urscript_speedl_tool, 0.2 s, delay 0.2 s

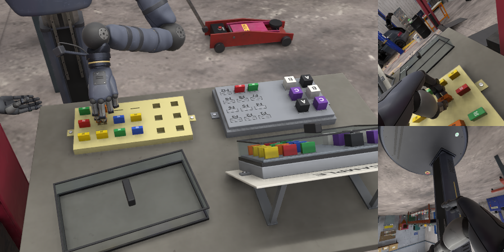R -601 983 1119, 95 -20 24, 2 80 61, 96, tips 15 -12 123, 21 106 124, 4 106 125, -13 107 122, -28 104 102. L -247 751 798, 0 100 -4, -18 4 98, 5, tips 15 -36 124, 24 -56 125, 7 -56 125, -10 -40 64, -21 -40 58. Base. Camera 1666, 0 70 71, 100 0 0

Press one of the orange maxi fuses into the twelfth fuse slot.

speedl(in_tool([0.000, 0.000, 0.000, 0.00, 0.00, 0.00]), a=5) # right
rq_move(0) # right
set_thumb([0.000, 0.000, 0.000]) # right
set_index([0.000, 0.000, 0.000]) # right
set_middle([0.000, 0.000, 0.000]) # right
set_ring([0.000, 0.000, 0.000]) # right
set_little([0.000, 0.000, 0.000]) # right
speedl(in_tool([-0.177, 0.020, -0.136, 0.00, 0.00, 0.00]), a=5) # left
rq_move(255) # left
set_thumb([0.000, 0.000, 0.000]) # left
set_index([0.000, 0.000, 0.000]) # left
set_middle([0.000, 0.000, 0.000]) # left
set_ring([0.000, 0.001, -0.009]) # left
set_little([-0.002, 0.000, -0.008]) # left
set_base([0.000, 0.000, 0.00])
